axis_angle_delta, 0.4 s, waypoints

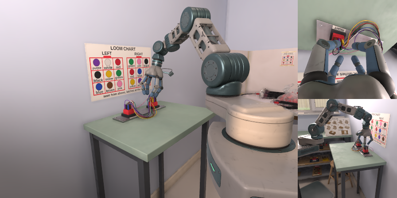R 438 -461 953, 24 17 -95, 78 56 30, 52, tips 0 -39 161, 31 0 158, 0 31 157, -31 0 157. Base. Camera 239 434 1120, 22 -95 -22, -98 -22 -4

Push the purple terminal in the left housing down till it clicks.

position: 2.3 3.3 3.8; rotation: -0.21 0.22 -0.95 17.7; gripper: 5.2; thumb: 0.0 0.4 -0.3; index: 0.0 0.0 0.0; middle: 0.0 0.0 0.0; ring: -0.1 0.0 0.1
base: 0.0 0.0 -0.1
